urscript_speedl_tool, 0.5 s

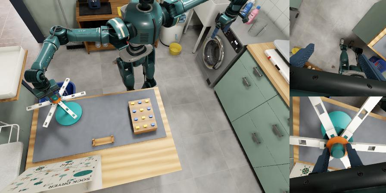R -462 818 427, 1 100 0, 76 -1 65, 41. L 511 607 809, 0 100 0, -80 0 -60, 110. Base. Camera 1070, 6 87 49, 100 -7 0

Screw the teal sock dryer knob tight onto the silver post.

speedl(in_tool([0.000, 0.000, 0.000, 0.00, 0.00, -1.89]), a=5) # right
rq_move(161) # right
speedl(in_tool([0.000, 0.000, 0.000, 0.00, 0.00, 0.00]), a=5) # left
rq_move(0) # left
set_base([0.000, 0.000, 0.000])
